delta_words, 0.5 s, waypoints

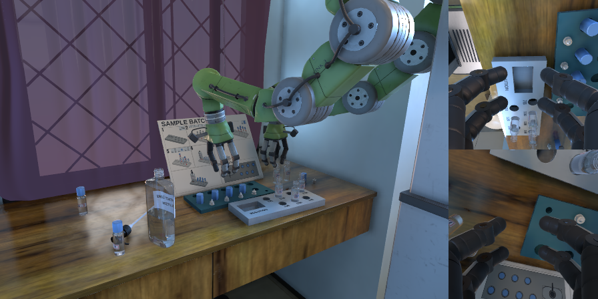R 197 336 1120, 1 100 0, -66 0 -75, 34, tips 18 -25 147, 18 25 147, -18 25 147, -18 -25 147. L 6 286 875, 19 98 9, -43 0 90, 34, tips 18 25 147, 18 -25 147, -18 -25 146, -18 25 146. Base. Camera 1206, 0 25 97, 100 -1 0

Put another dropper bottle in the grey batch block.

R right 12 down 2 away 89 ccw 2 open 1t500501500i500500500m500500500r500500500 L right 0 close 1t500500500i500500500m500500500r500499500 B500500500
